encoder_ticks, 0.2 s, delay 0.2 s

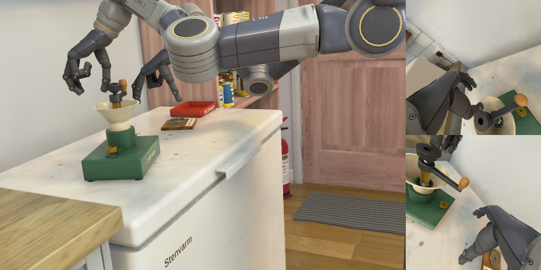R joints 26 60 -48 94 30 -98 33, 573 -152 984, 0 0 -100, 100 0 0, 96, tips 15 -12 123, 24 105 124, 6 106 125, -10 40 66, -21 39 60. L joints 4 89 -61 54 42 -87 47, 677 31 1054, 0 1 -100, -99 -10 0, 41, tips 19 -21 124, 23 -78 125, 6 -77 125, -10 -40 66, -21 -39 59. Torso joints 543. Base. Camera 240 1001 1208, 18 -95 -27, -98 -16 -8
2349,2731,1499,3119,2388,931,2429,96,15,-12,123,24,105,124,6,106,125,-10,40,66,-21,39,60,2089,3056,1353,2657,2527,1055,2580,41,19,-21,124,23,-78,125,6,-77,125,-10,-40,66,-21,-39,59,543,0,0,2048

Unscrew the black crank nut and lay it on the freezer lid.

2349,2731,1499,3118,2389,932,2428,96,15,-12,123,24,106,124,5,106,125,-10,40,66,-21,39,60,2159,3013,1375,2812,2569,1037,2514,49,13,-13,124,23,-78,125,6,-77,125,-10,-41,66,-21,-39,59,543,0,0,2048
